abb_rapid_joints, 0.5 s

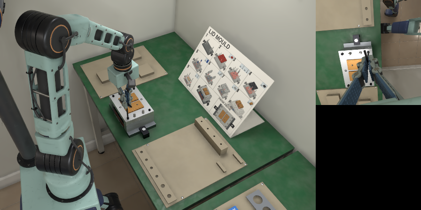R joints -61 8 -16 123 2 50 -67, 287 260 175, 0 -1 -100, -94 -35 0, 4. Torso joints 337. Base. Camera 115 -566 1059, 23 64 -73, 94 -33 1
MoveAbsJ [-60.9,7.9,-16.1,123.2,2.0,49.8,-67.0], vmax, fine, tool0;
g_MoveTo 3.8;
Set_torso [336.6];
Set_base [0.0,0.0,0.0];

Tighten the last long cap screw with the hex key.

MoveAbsJ [-68.9,8.8,-25.5,123.1,4.8,50.1,-3.5], vmax, fine, tool0;
g_MoveTo 0.0;
Set_base [0.1,-0.1,0.0];
